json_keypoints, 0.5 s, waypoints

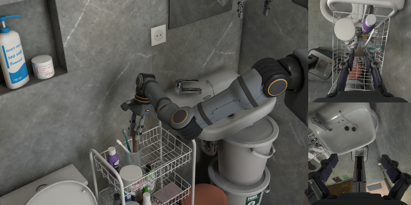R 607 14 1316, 0 0 -100, 0 -100 0, 106. L 404 599 945, -17 29 -94, 86 50 0, 27. Camera -830 784 1874, 83 -18 -53, -23 -97 -3
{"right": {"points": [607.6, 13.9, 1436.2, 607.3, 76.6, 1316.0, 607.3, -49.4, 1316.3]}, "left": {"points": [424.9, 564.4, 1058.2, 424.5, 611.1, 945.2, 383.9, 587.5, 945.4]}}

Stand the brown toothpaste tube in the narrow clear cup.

{"right": {"points": [607.4, 13.8, 1436.3, 607.0, 76.5, 1316.1, 607.0, -49.5, 1316.4]}, "left": {"points": [424.7, 564.4, 1046.6, 430.5, 614.9, 933.5, 376.9, 583.7, 933.9]}}
